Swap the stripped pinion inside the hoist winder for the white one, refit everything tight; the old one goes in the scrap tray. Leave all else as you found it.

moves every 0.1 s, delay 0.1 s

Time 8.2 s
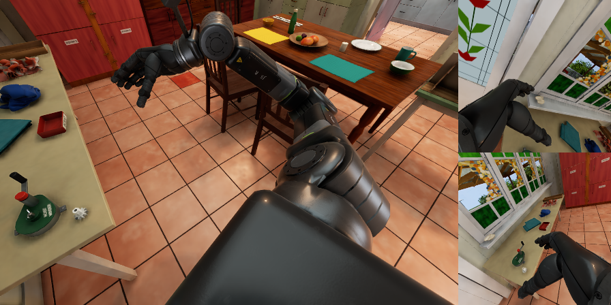C550 R444558342439555443431499572096t515488623i521606624m504606625r487607622l472604602e555577351 L369528253432536564569500572096t515512623i521394624m504394625r487393622l472396602e419485170 E448550

hold
hold
B501498501
B504491505
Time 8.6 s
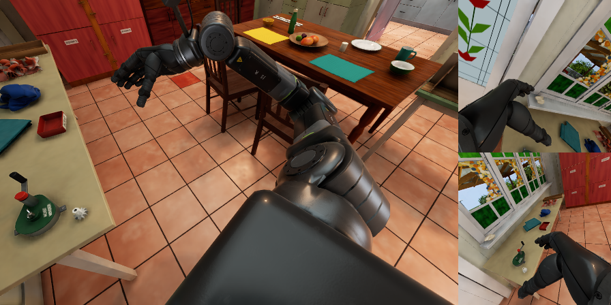C550 R444558342439555443431499572096t515488623i521606624m504606625r487607622l472604602e555578351 L369528253432536564569500572096t515512623i521394624m504394625r487393622l472396602e419485169 E448550

B510482511
B515472518
B520463523
L500500507 B524454528
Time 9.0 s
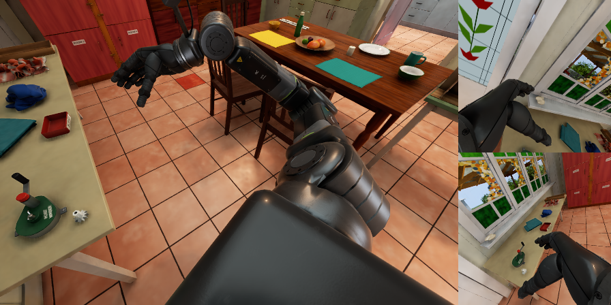C550 R444557343439555443431499572096t515488623i521606624m504606625r487607622l472604602e556578351 L369528253432535565569500572096t515512623i521394624m504394625r487393622l472396602e418485170 E448550

B528449531
R500499500 B531444535
B533442536
B534440538
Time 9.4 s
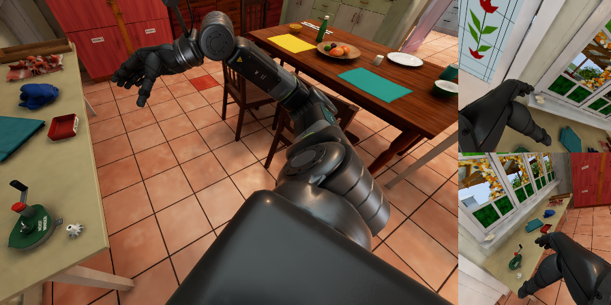C550 R444557342439555443431499572096t515488623i521606624m504606625r487607622l472604602e556578347 L369528253432535564569500572096t515512623i521394624m504394625r487393622l472396602e417485167 E448550

B534439538
B533441537
B531444534
B527450531
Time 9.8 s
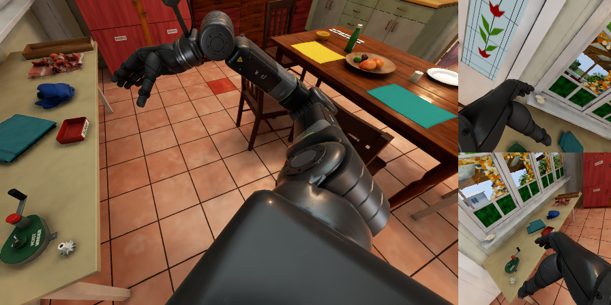C550 R444557342439555442431499572096t515488623i521606624m504606625r487607622l472604602e556577347 L369528253432535564569500572096t515512623i521394624m504394625r487393622l472396602e417485167 E448550

B523456527
B520463523
B515472518
B510482512
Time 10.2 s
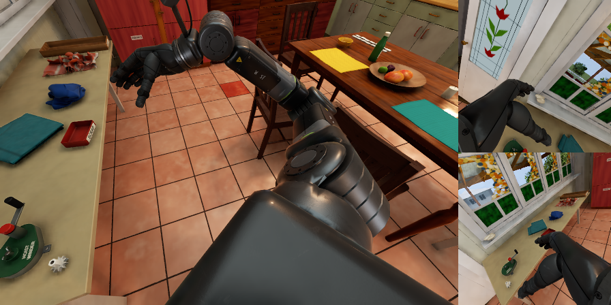C550 R444558341439555442431500572096t515488623i521606624m504606625r487607622l472604602e555577348 L369528252432536564569500572096t515512623i521394624m504394625r487393622l472396602e417485167 E448550

B505491506
B503496504
B505493511
B511486522
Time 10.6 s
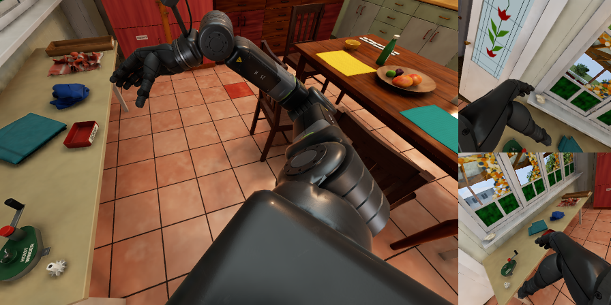C550 R444557341439555443431499572096t515488623i521606624m504606625r487607622l472604602e555578351 L369528252432535564569500572096t515512623i521394624m504394625r487393622l472396602e418485169 E448550

B517479533
B523473542
B528467551
B532463559
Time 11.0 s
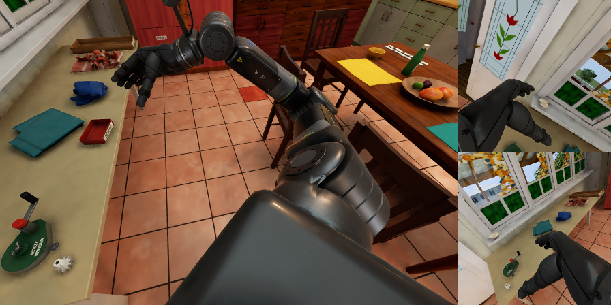C550 R444557343439555443431499572096t515488623i521606624m504606625r487607622l472604602e557578349 L369528253432535564569500572096t515512623i521394624m504394625r487393622l472396602e417485170 E448550

B536460565
B540456572
B543453577
B544451581
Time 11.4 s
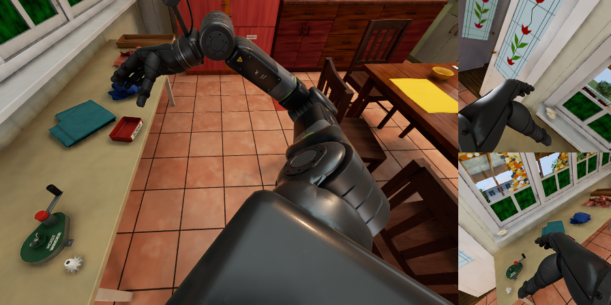C550 R444557342439555443431499572096t515488623i521606624m504606625r487607622l472604602e558578347 L369528253432535564569500572096t515512623i521394624m504394625r487393622l472396602e416485169 E448550

B546449584
B547448585
B547449584
B546450583
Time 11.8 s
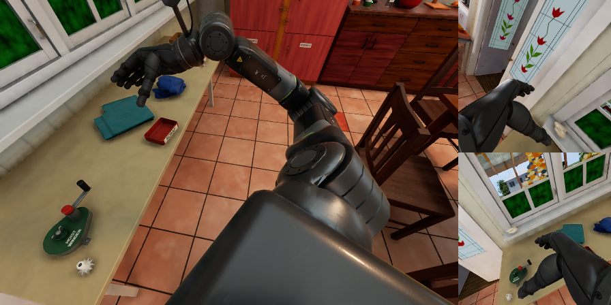C550 R444557342439555443431499572096t515488623i521606624m504606625r487607622l472604602e558578346 L369528253432535564569500572096t515512623i521394624m504394625r487393622l472396602e416485168 E448550

B544452579
B543453577
B539457570
B536460565
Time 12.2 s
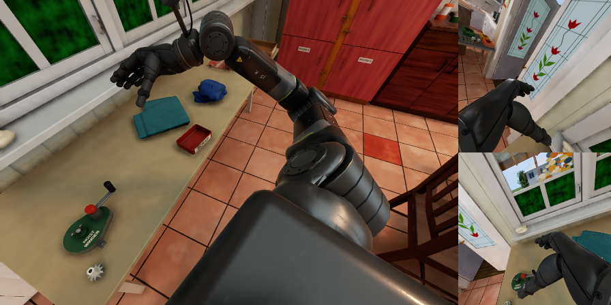C550 R444557342439555442431499572096t515488623i521606624m504606625r487607622l472604602e558577346 L369528252432535564569500572096t515512623i521394624m504394625r487393622l472396602e416485167 E448550

B531464558
B526469549
B521475540
R500498497 B516481530
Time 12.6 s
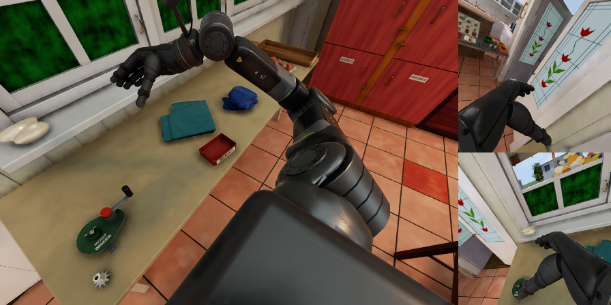C550 R444558341439555442431500572096t515488623i521606624m504606625r487607622l472604602e556577348 L369528252432536564569500572096t515512623i521394624m504394625r487393622l472396602e417485167 E448550

B510487521
B505494510
hold
hold
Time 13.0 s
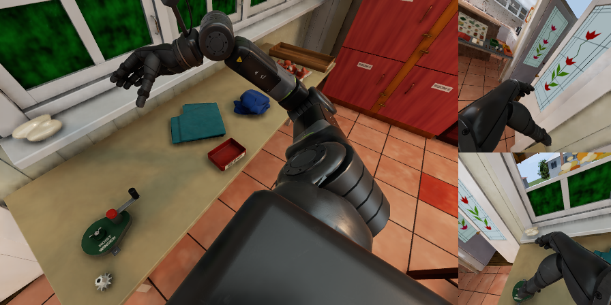C550 R444558341439555442431500572096t515488623i521606624m504606625r487607622l472604602e555577350 L369528252432536564569500572096t515512623i521394624m504394625r487393622l472396602e419485168 E448550

hold
hold
hold
hold
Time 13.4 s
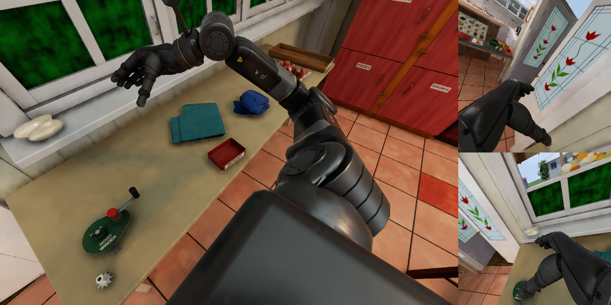C550 R444557342439555443431499572096t515488623i521606624m504606625r487607622l472604602e555577352 L369528253432535564569500572096t515512623i521394624m504394625r487393622l472396602e419485170 E448550

hold
hold
hold
E510500
E534500
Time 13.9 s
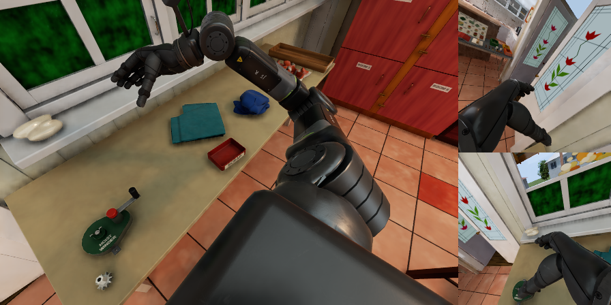C550 R444557342439555443431499572096t515488623i521606624m504606625r487607622l472604602e555577351 L369528253432535564569500572096t515512623i521394624m504394625r487393622l472396602e419485170 E448550

E568501
E602502
E628502
E642503
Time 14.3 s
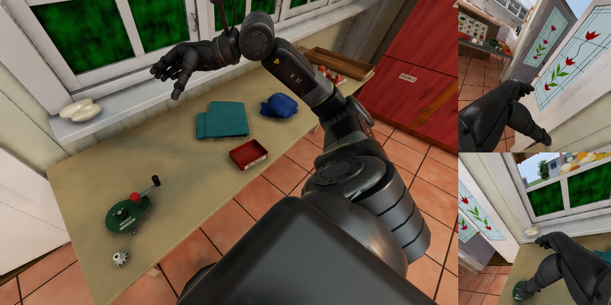C551 R470557351428555457448499586096t515488623i521606624m504606625r487607622l472604602e580577336 L377528280448535578583500556096t515512623i521394624m504394625r487393622l472396602e407484188 E461550

E642502
E628502
E601502
E565501
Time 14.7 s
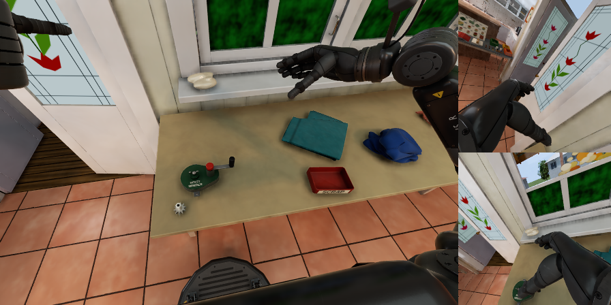C551 R540557348416555504504499600096t515488623i521606624m504606625r487607622l472604602e624577275 L424528340499535593600500501096t515512623i521394624m504394625r487393622l472396602e399484246 E494551

hold
hold
hold
hold
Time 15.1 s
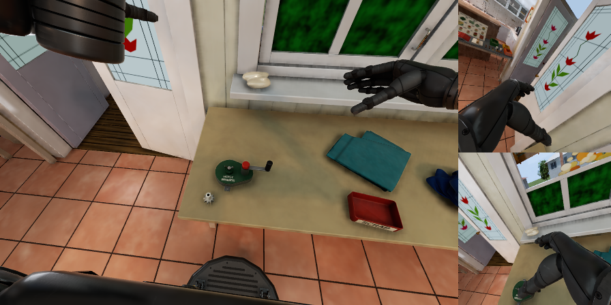C551 R565557336419555522526499597096t515488623i521606624m504606625r487607622l472604602e631577246 L450528354520535591598500479096t515512623i521394624m504394625r487393622l472396602e404484268 E507551

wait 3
Ri499500500m500496500
Ri497500500m500476497r500484501l500495502
Ri496500500m501449480r500456492l502471507
Ri495500500m502445456r502438465l506442491
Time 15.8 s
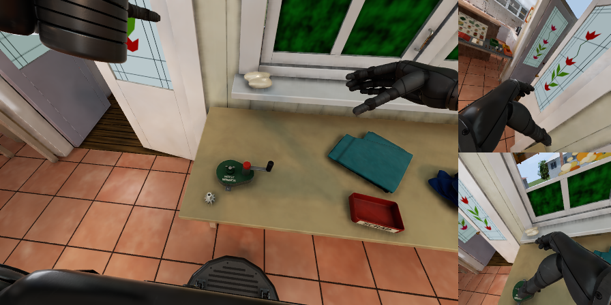C551 R565557336419555522526499596095t515488623i519606624m504591624r487597623l472601604e631577245 L450528354520535591598500478096t515512623i521394624m504394625r487393622l472396602e405484268 E507551

Rm502465456r503452448l507441463
Rm501487473r503477457l505466455
Rr501496479l501493468
Rm500499495l500501487
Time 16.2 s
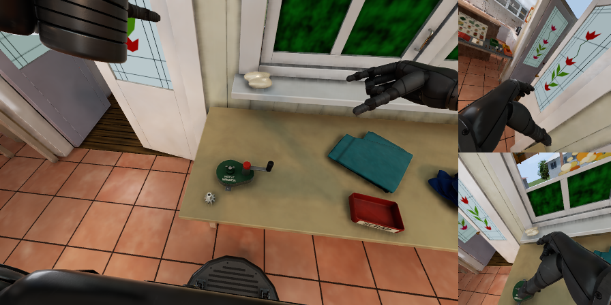C551 R565557336419555522526499596072t515488623i515605624m506544579r490540572l479538568e631577245 L450528354520535591598500478096t515512623i521394624m504394625r487393622l472396602e405484268 E507551

Rr500501496l500500494
hold
Rr500500498
Rr500500499
Lr500504501
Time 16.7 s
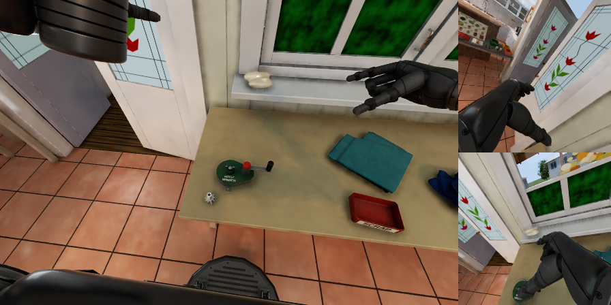C551 R565557336419555522526499596072t515488623i515605624m506544575r490540567l478539559e631577245 L450528354520535591598500478096t515512623i521394624m504394625r487393622l472396602e405484268 E507551

Li501500500m501500500r500524499l501512505
Li502500500m502500500r501558481l504543504
Lr502560455l507563481
Li502500500r503539449l506551456
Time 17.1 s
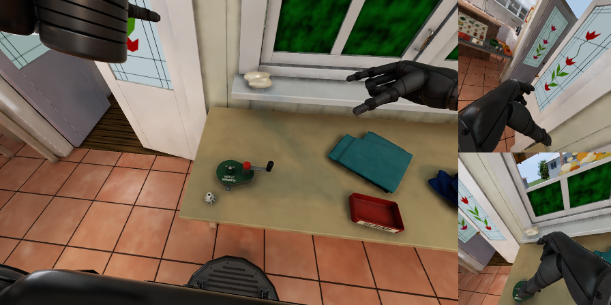C551 R565557336419555522526499596072t515488623i515605624m506544575r490540566l478539559e631577245 L450528354520535591598500478096t515512623i522395624m505394625r487437614l474424609e405484268 E507551

Lr501511464l503523457
Lr501501486l500502474
Lr500500495l500499494
Ll501500498
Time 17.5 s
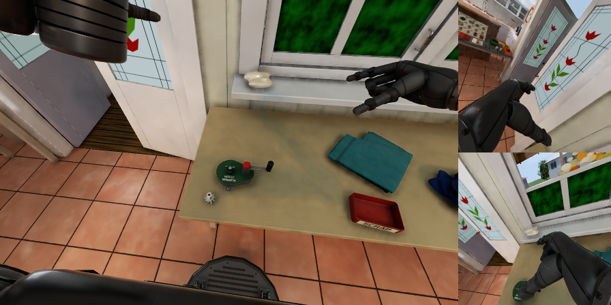C551 R565557336419555522526499596072t515488623i515605624m506544575r490540566l478539559e631577245 L450528354520535591598500478096t515512623i524395624m506394625r490460568l478461562e405484268 E507551

Ll501500498
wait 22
L497501500499500497500
L495503499498499494500
L492505497497498489500e490504494
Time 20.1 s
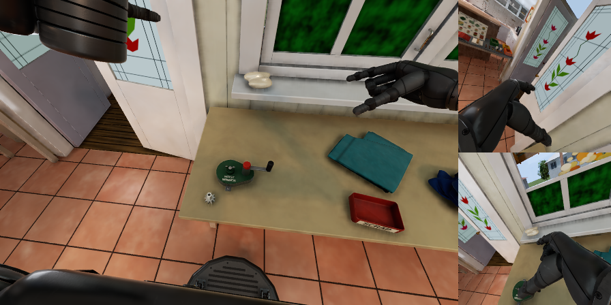C551 R565557336419555522526499596072t515488623i515605624m506544575r490540566l478539559e631577245 L450528354520536591598499478096t515512623i524395624m506394625r490460566l479461560e404484268 E507551

L489507495496497484500e486506491
L488509494495497480500e481509489
L488511492494497475500e476513488
L490512491493496470500e473517486
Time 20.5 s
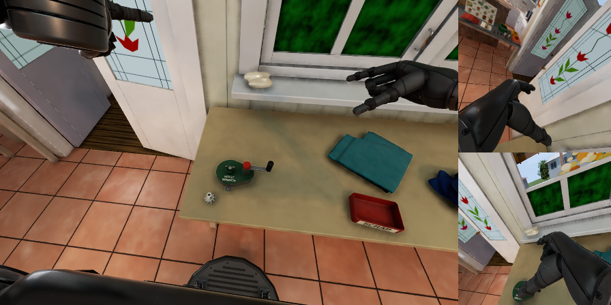C551 R565557336419555522526499596072t515488623i515605624m506544575r490540566l478539559e631577245 L447531352524536590596479482096t515512623i524395624m506394625r490460566l479461560e398487265 E507551

L493513489492496465500e471521485
L497513487491496461500e469525485
L503511485491496457500e467529484
L509508483490496452500e467535485
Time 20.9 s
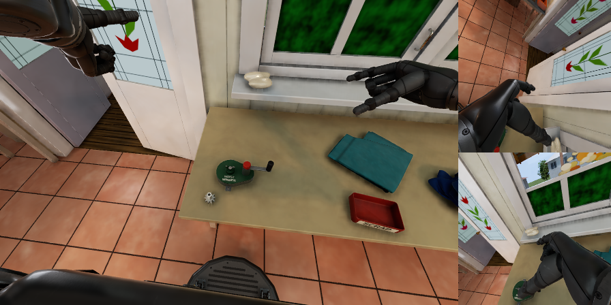C551 R566557336419555522526499596072t515488623i515605624m506544575r490540566l478539559e631577245 L445536348535531588576436492096t515512623i524395624m506394625r490460566l479461560e387495259 E507551

L515503482488496448500e467541486
L522501483485498444500e469545491
L529503486482500440500e473547497
L531501491479500437500e477548501
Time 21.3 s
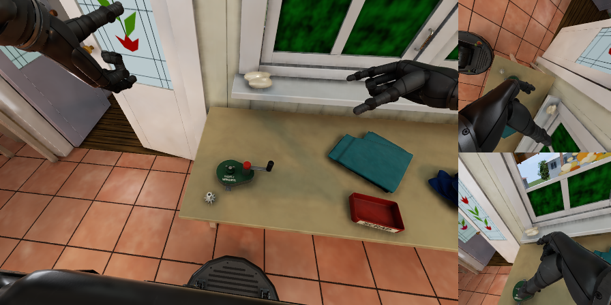C551 R566557336419555522526499596072t515488623i515605624m506544575r490540566l478539559e631577246 L451537340547515587515402509096t515512623i524395624m506394625r490460566l479461560e374510254 E507551

L527494496477498434500e480552504
L519485502475495432500e483554505
L508478508473493431500e486556505
L495478516470490430500e490557505
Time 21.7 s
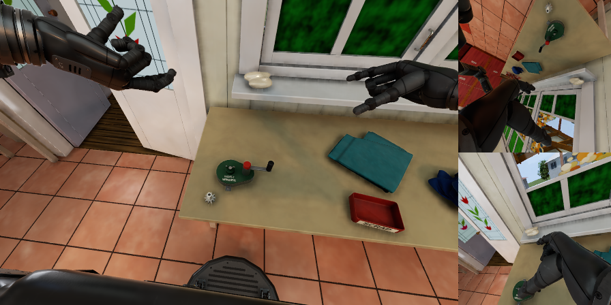C551 R566557336419555522526499596072t515488623i515605624m506544575r490540566l478539559e631577246 L462534338549496587433434534096t515512623i524395624m506394625r490460566l479461560e366530255 E507551

L482483524467488431500
L471495531465487433500
L465510536463486436500
L464527538461485439500e506558506
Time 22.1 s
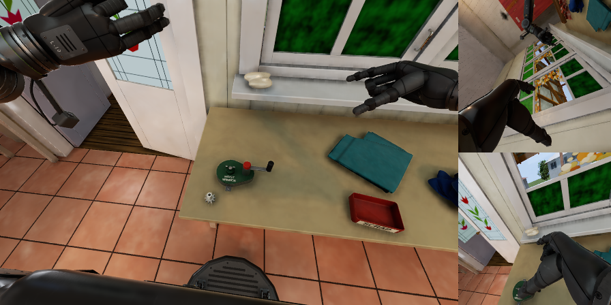C551 R566557336419555522526499596072t515488623i515605624m506544575r490540566l478539559e631577246 L456528347530499595410532529096t515512623i524395624m506394625r490460566l479461560e363552257 E507551

L467544536458485443500e510555506
L474561531456486447500e514554506
L485572523456488453500e516549505
L497580514456489458500e519546505
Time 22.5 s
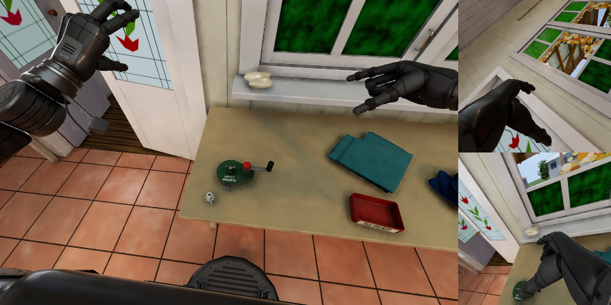C551 R566557336419555522526499596072t515488623i515605624m506544575r490540566l478539559e631577245 L442545360524534591463590476096t515512623i524395624m506394625r490460566l479461560e367574260 E507551

L505580506457490464500e520541505
L507575500462489470500e519535504
L507569496466488475500e518531502
L507561492470487479500e518527501
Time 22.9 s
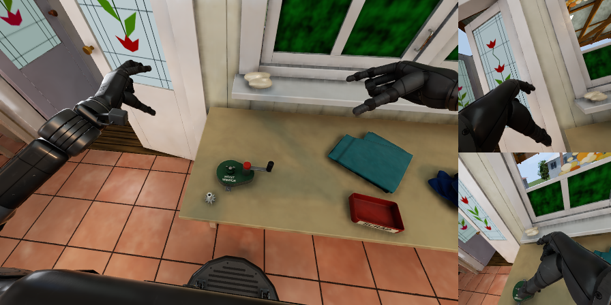C551 R566557336419555522526499596072t515488623i515605624m506544575r490540566l478539559e631577245 L443578363540564566515566426096t515512623i524395624m506394625r490460566l479461560e375591261 E507551

L509555489473488482500e518524501
L511548487476490485500
L512541486479492488500
L511533487482493490500
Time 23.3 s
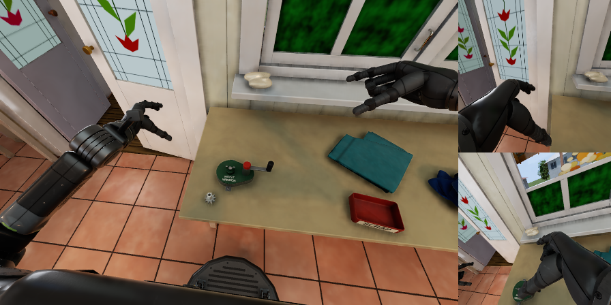C551 R566557336419555522526499596072t515488623i515605624m506544575r490540566l478539559e631577245 L447601358549574546541527413096t515512623i524395624m506394625r490460566l479461560e382602261 E507551

L509526488486494493500
L507519491489496495500
L504511493493498497500
L502505497
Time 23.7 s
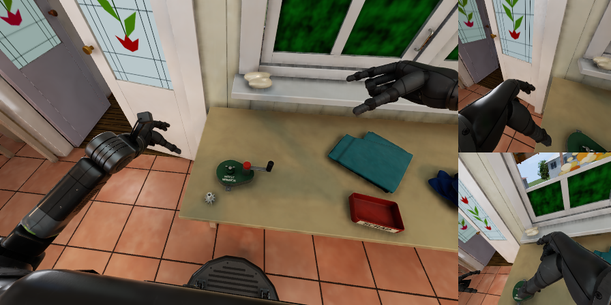C551 R566557336419555522526499596072t515488623i515605624m506544575r490540566l478539559e631577245 L452613353555576535550503414096t515512623i524395624m506394625r490460566l479461560e387607261 E507551

L500501499499499500500
hold
hold
hold
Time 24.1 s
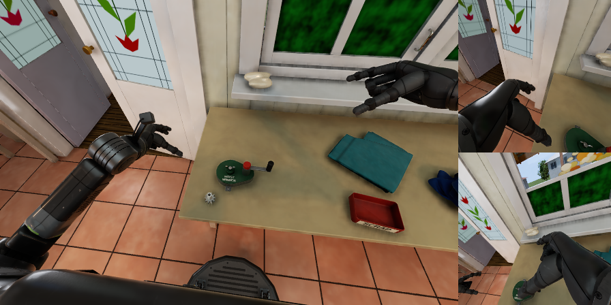C551 R566557336419555522526499596072t515488623i515605624m506544575r490540566l478539559e631577245 L452614352555577533552500414096t515512623i524395624m506394625r490460566l479461560e388608261 E507551

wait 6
L499499500
hold
hold
hold
hold
hold
R498499500500500502500
R494496501499499506500
R488493501499499511500e498503503
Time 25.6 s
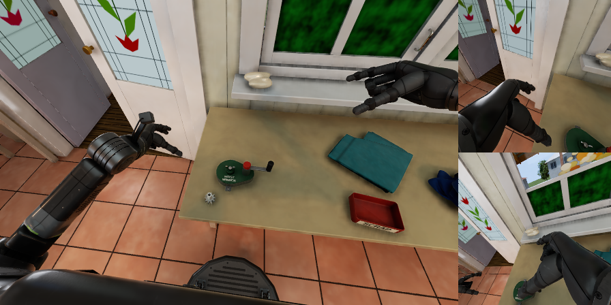C551 R565557336418553522526500596072t515488623i515605624m506544575r490540566l478539559e631577245 L452614352555577533551500414096t515512623i524395624m506394625r490460566l479461560e388608261 E507551

R482489502498498517500e497506505
R477485501496497523500e495509507
R474480501494496529500e493512509
R472475501492495535500e492514510
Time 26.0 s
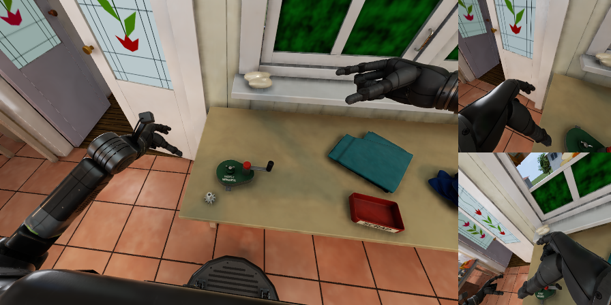C551 R557551336407531518522510597072t515488623i515605624m506544575r490540566l478539559e630580248 L452614352555577533551500414096t515512623i524395624m506394625r490460566l479461560e388608261 E507551

R473471501490494540500e490516511
R477466501487493545500e488519513
R481463502483491550500e486520513
R488462504479489555500e483522514
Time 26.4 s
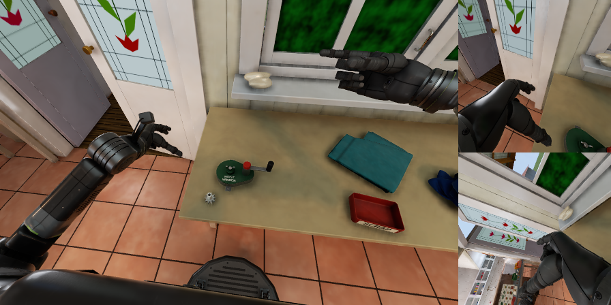C551 R547537336403477509501532595072t515488623i515605624m506544575r490540566l478539559e626585252 L452614352555577533551500414096t515512623i524395624m506394625r490460566l479461560e388608261 E507551

R496463508476487558500e481522515
R505468513472485561500e479523516
R512476519469483563500e476523516
R517487525467480565500e474523516
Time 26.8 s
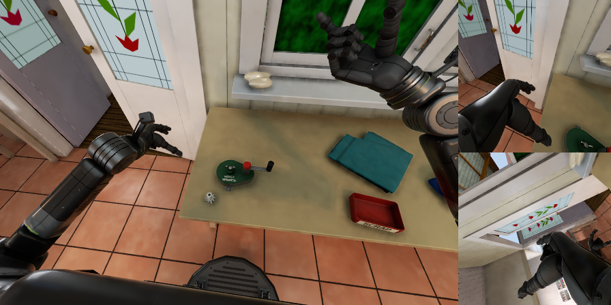C551 R548521340448416514451544575072t515488623i515605624m506544575r490540566l478539559e618594258 L452614352555577533551500414096t515512623i524395624m506394625r490460566l479461560e388608261 E507551

R519500532465478568500
R517517538463476569500
R511532540462476569500e467522515
R501546539461476569500e468518513
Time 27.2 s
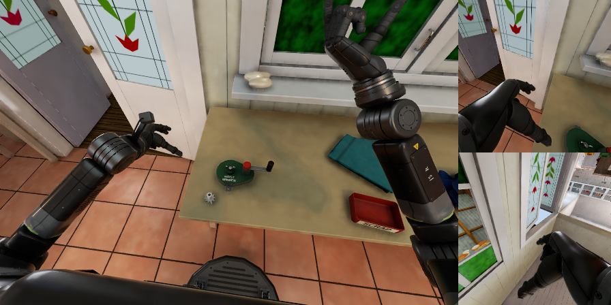C551 R558523355522419555408501538072t515488623i515605624m506544575r490540566l478539559e607604265 L452614352555577533551500414096t515512623i524395624m506394625r490460566l479461560e388608261 E507551

R489557536460477569500e467516514
R476567531460479567500e466515514
R466570526460483561500e470510515
R460567520461489552500e476501518
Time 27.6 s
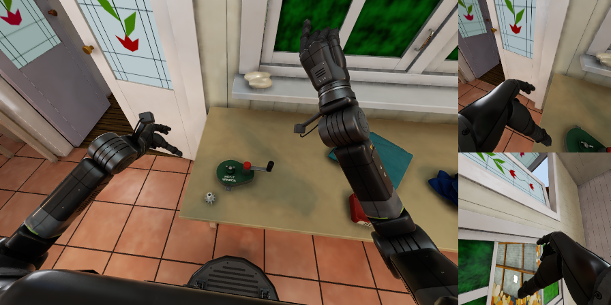C551 R552550370541498591429436530072t515488623i515605624m506544575r490540566l478539559e594611270 L452614352555577533551500414096t515512623i524395624m506394625r490460566l479461560e388608261 E507551

R459564514461494543500e482493521
R460561506462498535500e487489522 L501499500
R462558497463502530500e489488522
R465553489465505525500e489487521
